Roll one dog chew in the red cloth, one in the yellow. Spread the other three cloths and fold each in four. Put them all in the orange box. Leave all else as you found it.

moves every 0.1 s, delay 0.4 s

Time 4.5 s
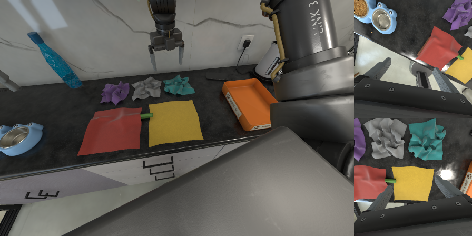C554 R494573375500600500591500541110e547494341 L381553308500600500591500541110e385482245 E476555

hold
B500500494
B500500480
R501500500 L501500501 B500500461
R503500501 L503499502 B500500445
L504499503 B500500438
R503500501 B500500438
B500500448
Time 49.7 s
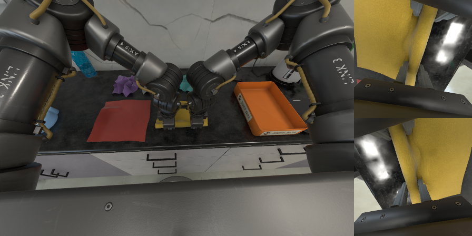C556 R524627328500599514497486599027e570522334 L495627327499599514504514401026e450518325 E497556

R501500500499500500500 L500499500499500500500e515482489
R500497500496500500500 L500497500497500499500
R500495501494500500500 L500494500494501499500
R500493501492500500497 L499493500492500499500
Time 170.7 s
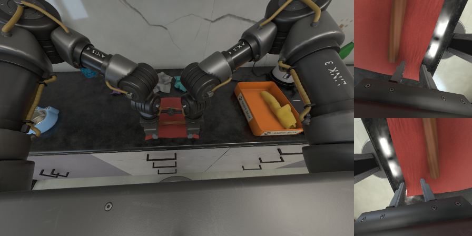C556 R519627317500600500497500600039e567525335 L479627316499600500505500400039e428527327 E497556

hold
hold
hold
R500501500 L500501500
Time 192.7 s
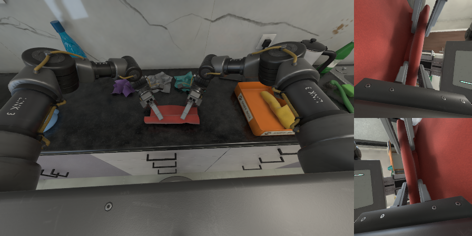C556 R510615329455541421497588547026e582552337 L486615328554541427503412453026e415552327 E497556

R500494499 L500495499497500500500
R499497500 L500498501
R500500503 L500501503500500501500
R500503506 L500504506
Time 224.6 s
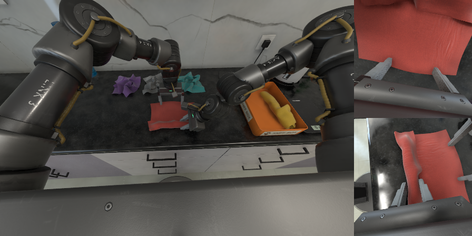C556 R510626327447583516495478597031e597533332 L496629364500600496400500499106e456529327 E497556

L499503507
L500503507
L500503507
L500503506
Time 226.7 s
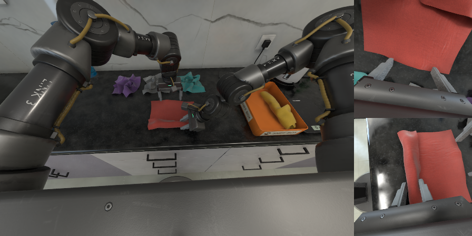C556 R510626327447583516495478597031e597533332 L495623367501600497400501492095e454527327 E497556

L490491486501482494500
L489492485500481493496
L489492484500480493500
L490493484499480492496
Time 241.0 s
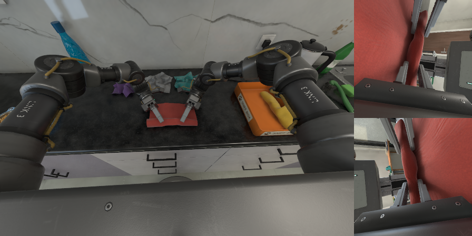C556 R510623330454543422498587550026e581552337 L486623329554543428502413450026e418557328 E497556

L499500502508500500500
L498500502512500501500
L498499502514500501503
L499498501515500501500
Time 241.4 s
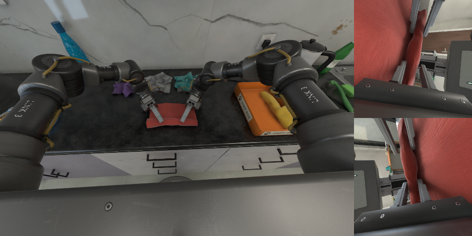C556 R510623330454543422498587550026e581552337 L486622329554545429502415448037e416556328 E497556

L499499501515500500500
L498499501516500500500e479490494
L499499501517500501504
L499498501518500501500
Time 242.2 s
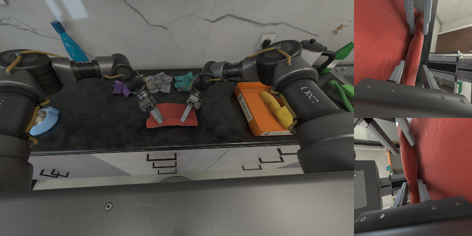C556 R510623330454543422498587550026e581552337 L485621330552571452504442419044e402550323 E497556

L500500499519500501503
L500500499519500501500
L500501499518500501500
L500502500518500501500e492495497
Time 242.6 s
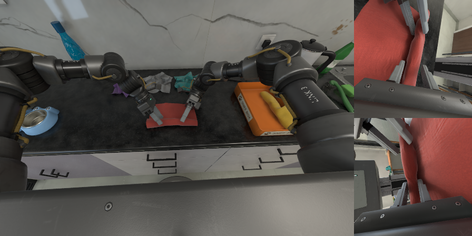C556 R510623330454543422498587550026e581552337 L485621330551581471504464407044e396547320 E497556

L500502500519500500503
L501501500518500500503
L501502499517500501500
L501501500517500501500
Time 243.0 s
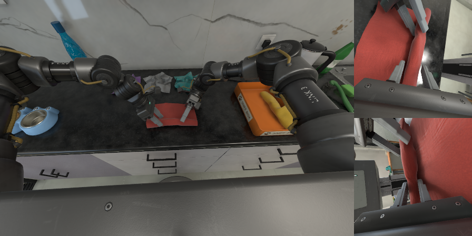C556 R510623330454543422498587550026e581552337 L485622329550586492505488401044e393546318 E497556

L501502500516500501500
L501502501515500501500
L501503501514500501500
L502503501513500501500e505506503
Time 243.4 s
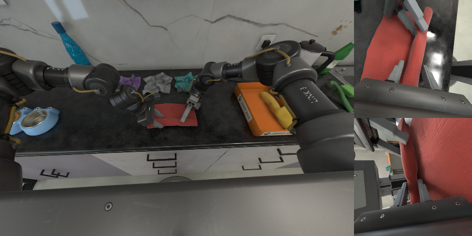C556 R510624330454543422498587550026e581552337 L485623329549586513505512401047e392547318 E497556

L502503501512500500500
L501501501508500500500
hold
hold
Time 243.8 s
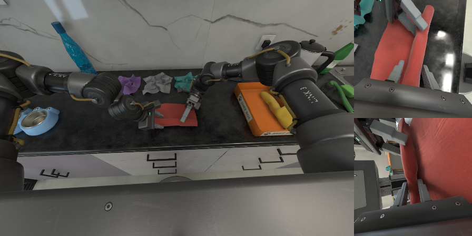C556 R510624330454543422498587550026e581552337 L486624330548582529504531405047e393550318 E497556

hold
L500500500500500500496
hold
L500500500500500500496
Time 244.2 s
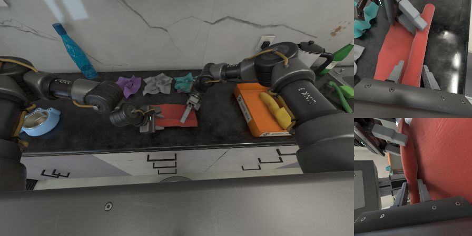C556 R510625330454543422498587550026e580553337 L486626330548580535504538408047e393552319 E497556

hold
L501500500500500500496
hold
L500500500500500500496
hold
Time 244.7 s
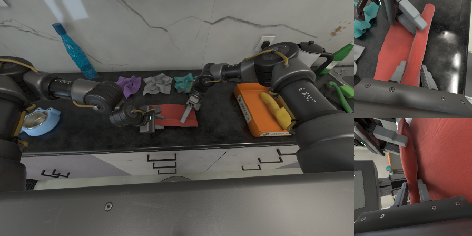C556 R510625330454543422498587550026e580553337 L486626330548580535504538408039e393552319 E497556

L500499500500500500496
hold
L500500500500500500496
L500500500
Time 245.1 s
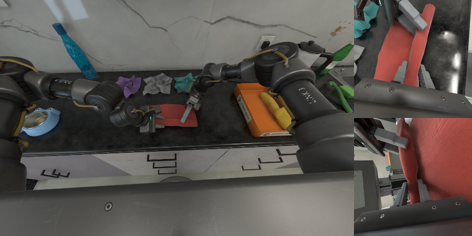C556 R510625330454543422498587550026e580553337 L486626330548580535504538408031e393552319 E497556

L500500501500499500496
hold
hold
hold
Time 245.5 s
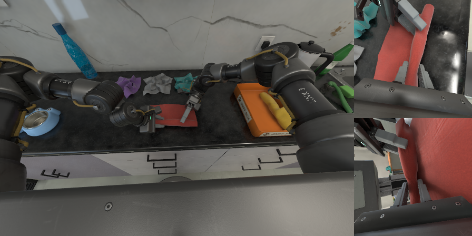C556 R510625330454543422498587550026e580553337 L486626330549580535504538407028e393552319 E497556

R500499499500500500510
hold
R500498498501500501500 L500499501500499499506
R500501499502500501500 L500500500500500500506
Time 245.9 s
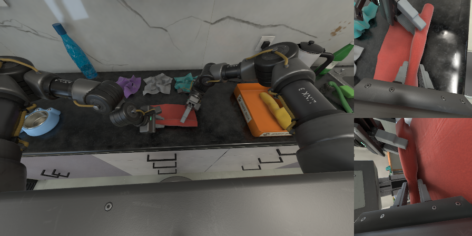C556 R510625330454543422498587550026e580553337 L486626330548580534503538407027e393552319 E497556

R500501500505500500500 L500500500500500500500
R501500501509500500503 L500500500
R501500502512500500500
R502500503514500501500
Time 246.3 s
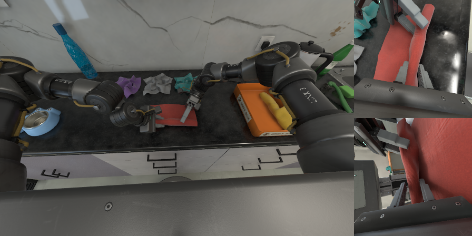C556 R510624329454544423497586550036e581552337 L486626330548580535505538407026e393552319 E497556

R501499502515500501500
R502499502516500501504
R501498501516500501500
R501498501517500501500
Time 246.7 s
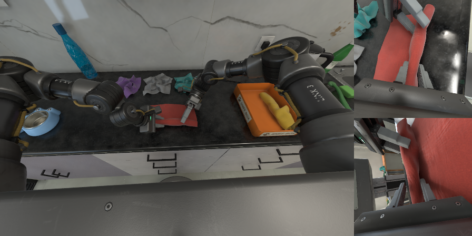C556 R510624330454554429497579562039e585548336 L486626330548580535504538407026e393552319 E497556

R501498500518500501500
R501499500518500501503
R501499500518500501500e511482495
R501499500519500501500
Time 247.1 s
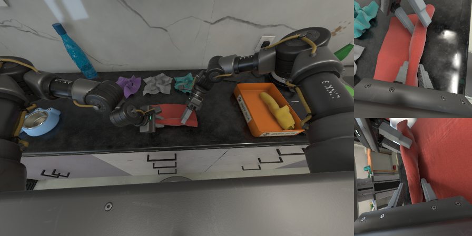C556 R510624330453567443496563577043e591542335 L486626330548580535504538407026e393552319 E497556

R501499500519500501500
R501500499519500501500
R500500500519500501500
R500501499519500501500
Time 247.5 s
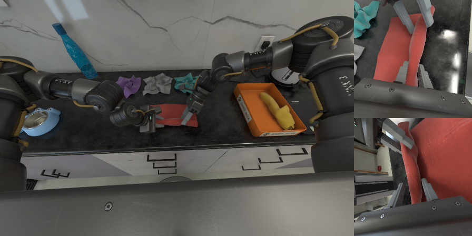C556 R511623330452578461495542591046e595535333 L486626330548580535504538407026e393552319 E497556

R499502499518500500500
R499502499518500500500
R499501500518500501500e499495499
R500501500517500501500
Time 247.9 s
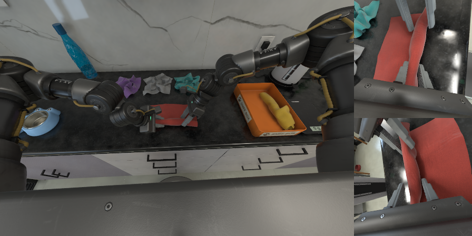C556 R511624330451585482495517598046e598532331 L486626330548580535504538407026e393552319 E497556

R500502500516500501500
R499502500516500501500
R498502501515500501500
R498502501514500501500
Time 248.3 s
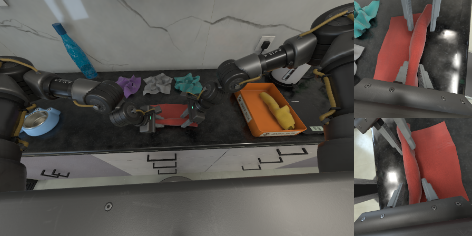C556 R511624330450586503495493600046e598530331 L486625330548580535504538407026e393552319 E497556

R498502501513500501500
R499503501512500500500
R500502501508500500500
hold
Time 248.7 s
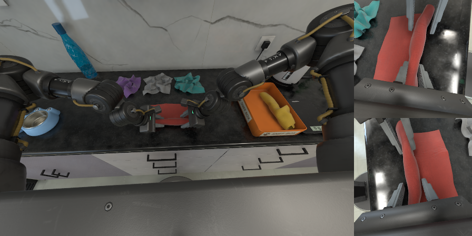C556 R510624331449583520495473596046e597532332 L486625330548580535504538407026e393552319 E497556

hold
hold
R500500499500500500496
hold
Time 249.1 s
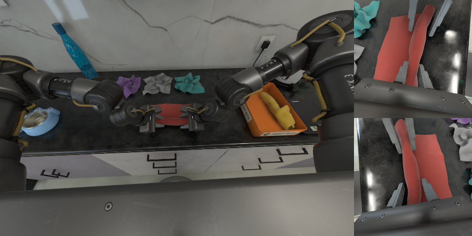C556 R510625331448580530495462592046e596535333 L486625330548580535504538407026e393552319 E497556

hold
R500500500500500500496
hold
R500500500500500500496
hold
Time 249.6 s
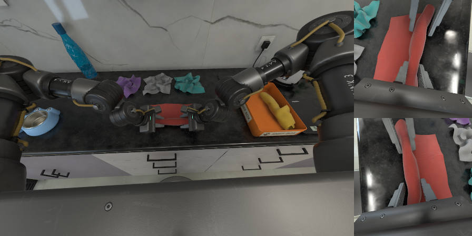C556 R510625331448580530495462592042e596535333 L486625330548580535504538407026e393552319 E497556

R500499500500500500496
hold
R500500500500500500496
hold
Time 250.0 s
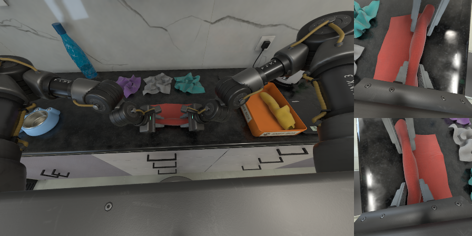C556 R510625331448580530495462592034e596535333 L486625330548580535504538407026e393552319 E497556

R500500499500500500496
hold
hold
hold
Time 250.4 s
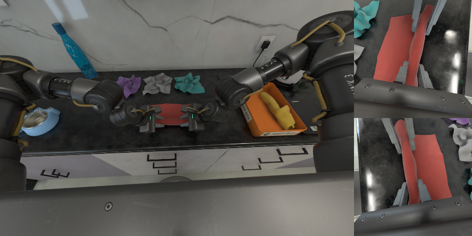C556 R510625331448580530495462592026e596535333 L486625330548580535504538407026e393552319 E497556

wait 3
R499501500495499500500 L500500500496500499500
R499501500491499500500 L500500501491499499500
R500501501487500499500e503491498 L500500502487499499500
R500501500485500499500 L501500501485500499500
R500502500483499499500 L501501501484500499500
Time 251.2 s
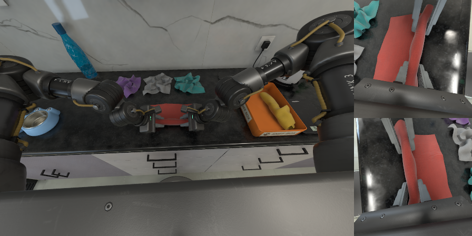C556 R510625331448580530495463593026e596535333 L486625330548580535504537407026e393552319 E497556

R499502500483499499500 L501501501483499499500
R499501501483499499500 L501501502483499499500
R499501501482499499500 L500501502482499499500
R499500500482499499500e498500501 L500501502482499499500
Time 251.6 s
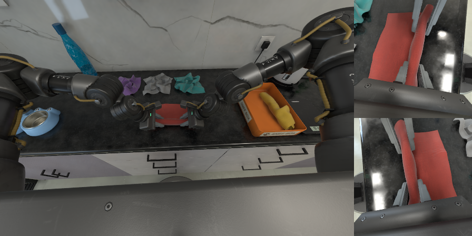C556 R510626331449585515495479598026e597533332 L486626330549585520504521402026e392550318 E497556

R499500500482500499500 L500500501482499499500
R500500500482500499500 L501501501482499499500
R499500500481500500500 L500501501482499499500e508501506
R500499501481499500500 L500501502481500499500
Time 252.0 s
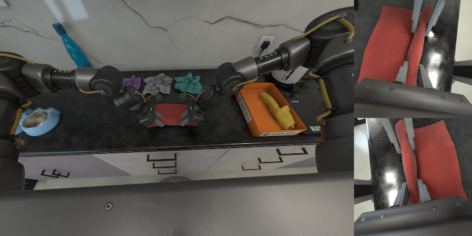C556 R510627332451587495495503600026e597533332 L486626331550587500505497400026e393549319 E497556

R499498501482499500500 L500501502481500499500
R499498501482500499500 L500501501481499499500
R499498501482500499500 L500499501482499499500
R499498501483500499500e485509504 L500499501483500500500
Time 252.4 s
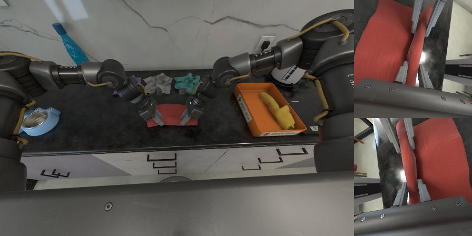C556 R510626332451583474495527596026e595536333 L486626331551583480505474404026e396549320 E497556

R500499501483500499500 L500499501483500500500
R500498501482500499500 L500499502483500500500
R500498501482500500500 L500499502482499499500
R500498501483500499500 L500499502482500499500
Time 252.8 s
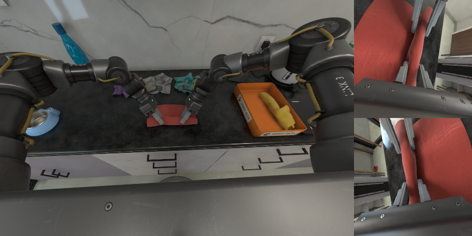C556 R510626333452575455496549587026e591540335 L486625332553575460504451413026e402552323 E497556

R500498501483500499500 L500499501483500499500
R500498501484500499500 L500498501485500500500
R500498501486500500500 L500498501486500500500
R500498501488500500500 L500499501488500500500
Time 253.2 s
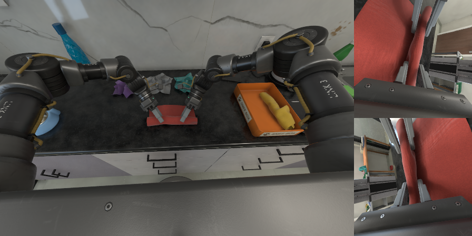C556 R510625333453563438496568573026e585545336 L486625332554563444504431427026e410555326 E497556

R500499501490499500500 L500499501491500500500
R500499500 L500499500495500500500
L500499500498500500500
hold
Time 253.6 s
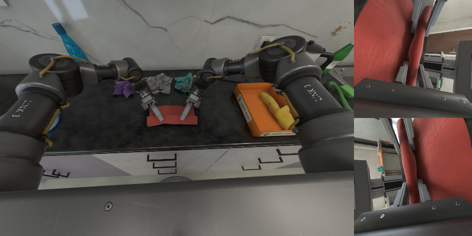C556 R510624334454550427497582557026e580551337 L486624333554549432503418443026e420556328 E497556

R500499500500500500500
hold
R500500500
L500500500500500500512
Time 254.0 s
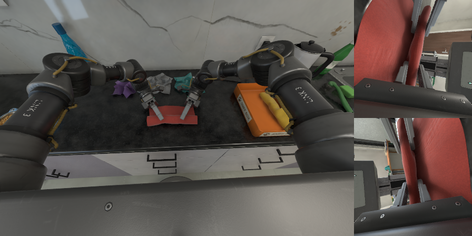C556 R510624334454544423497586551026e577552337 L486624333554544429503414449026e423556329 E497556

R500500499500501500500
L501500499
R501500500 L500501499501501501500
L500500499
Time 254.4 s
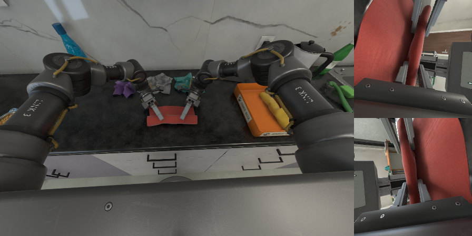C556 R510624334454544423497586551026e577552337 L486624333554544429503414449026e423556329 E497556

R500499501499500500500 L499499500505500501500
R500498501498500500500 L499498502508500500503
R499497501497500500500 L498497502512500500500
R499497501497500500500 L499497503513500501500
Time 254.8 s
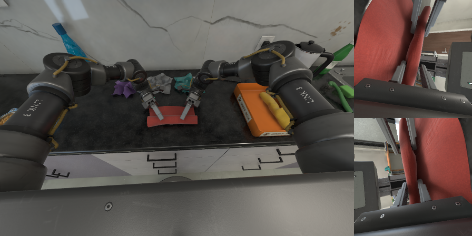C556 R510624334454545423498586551026e578552337 L486624333554545428502414448038e423555329 E497556

R500496501496500500500 L499497503515500501500
R501496501496500500500 L499497503516500501504
R501496501496500500500 L499496502517500501500
R500497501496500500500 L499495502517500501500e478487493
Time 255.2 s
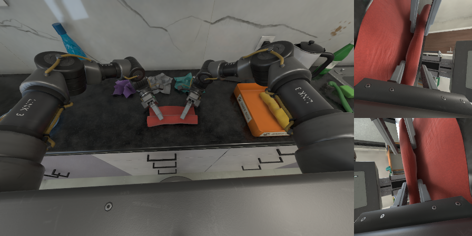C556 R510624334454542422498587549026e577553337 L486623334553553434503421439041e416554328 E497556

R499497502495500500500 L499495503517500501500
R500496501495500500500 L499496503518500501504
R500496502495500500500 L499497502518500500500
R500495502495500500500 L499496502519500500500
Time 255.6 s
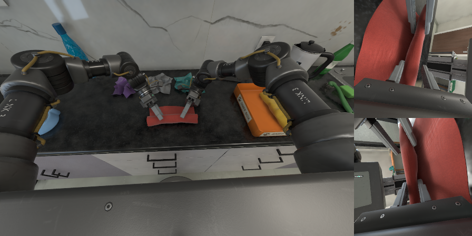C556 R510622335454539420498590544026e575553337 L485622335552567447504436423045e407551325 E497556

R499495502495500500500 L500496502519500501500
R500495501495500500500 L500495502520500501500
R500496501495500500500 L500496502520500501500
R500496502495500500500 L500496502519500501500
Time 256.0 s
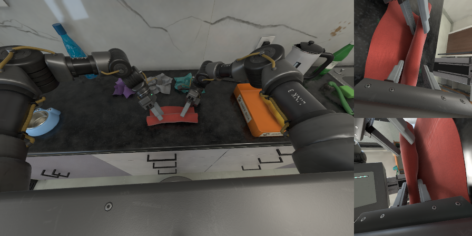C556 R510621336454533418498592538026e572555337 L485621336552578465504457410049e400547322 E497556

R500496502495500500500 L500497502519500501500
R500496502495500500500 L500497502519500501500
R500496501495500500500 L500498502519500501500e493495496
R500496501495500500500 L501497502519500501500
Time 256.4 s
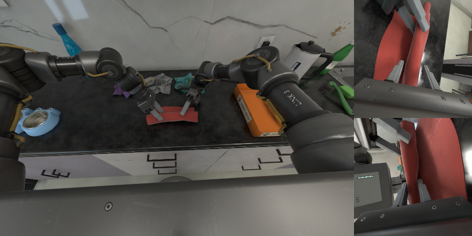C556 R509620336454528416498595532026e570557337 L485619337551585487505482402049e395544319 E497556

R500496502496500500500 L501497502518500501500
R500496502496500500500 L501497502518500501500
R500496501496500500500 L501499502517500500500
R500496501495500500500 L501499502516500500500
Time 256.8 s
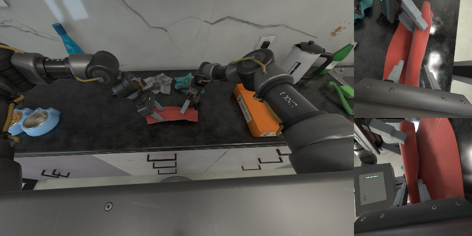C556 R510618337454522414499597525026e568558337 L485617338549587509505508400049e392542318 E497556

R500497501496500500500 L501499503515500501500
R500497501496500500500 L501498503514500501500
R500497501497500500500 L501499503513500501500
R500497501497500500500 L501499502512500500500
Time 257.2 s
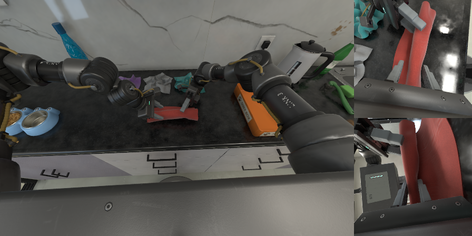C556 R510616338454517413499598520026e567559337 L485616339549582530505531405049e392544318 E497556

L501499502508500500500
L500499501504500500500
R500499500 L500500500
hold
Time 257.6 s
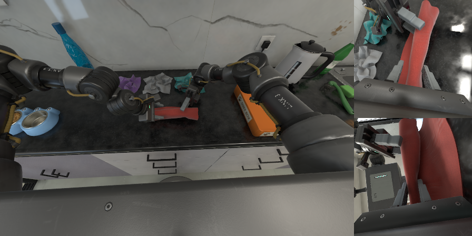C556 R509615338454513412499599515026e565561337 L486616340548576544504548413049e392546318 E497556

hold
L500500500500500500496
hold
L500500500500500500496
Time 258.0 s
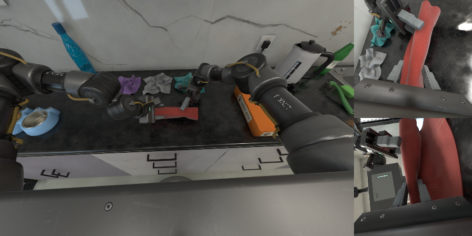C556 R509614339454512412500599514026e565561337 L486616340548573548504553415049e392547318 E497556

hold
L500500500500500500496
hold
L500499500500500500496
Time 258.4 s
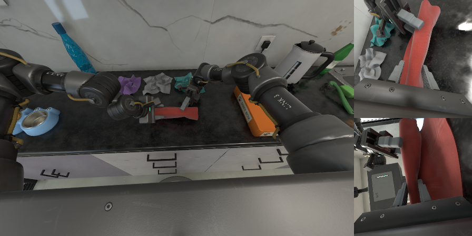C556 R509614339454512412500599514026e565561337 L486616340548573548504553415041e392547318 E497556

hold
L500499500500500500496
hold
L500500500500500500496
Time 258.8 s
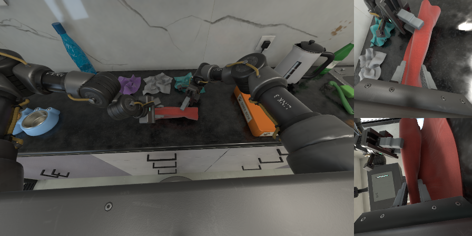C556 R509614339454512412500599514026e565561337 L486616340548573548504553415033e392547318 E497556

hold
hold
hold
L500499500500499500496
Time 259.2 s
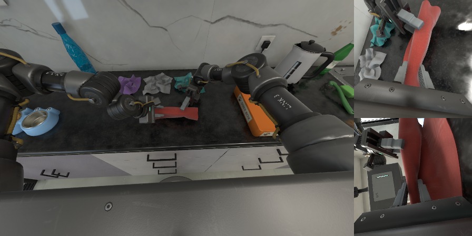C556 R509614339454512412499599514026e565561337 L486616340548574548504553415028e392547318 E497556

hold
hold
hold
R500500499499500500514 L500500501501499499500
hold
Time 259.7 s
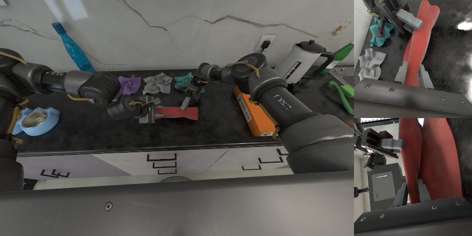C556 R509614339454512412500599514026e565561337 L486616340547574548503553415028e393547319 E497556

R500500499500500500500
R500499499502499501515 L500499501500498499500
R500499499505499501500 L500499501496498499500
R500499500508500501516 L500499501492499499500
R501499500511500501500 L501500500488499499500e498489499
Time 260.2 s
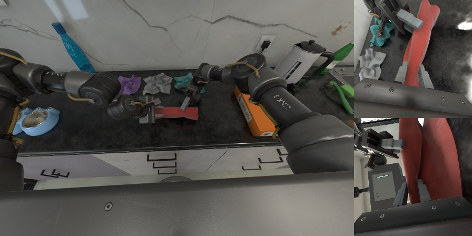C556 R510614339454512412500599513026e565561337 L486616340548573548504553415028e393547318 E497556

R501500501513500501500e514481502 L501500499487500499500
R501500502514500501500 L501499499486500499500
R501501501514500500503 L500501499486500499500
R501497502515500501500 L500498500485500499500
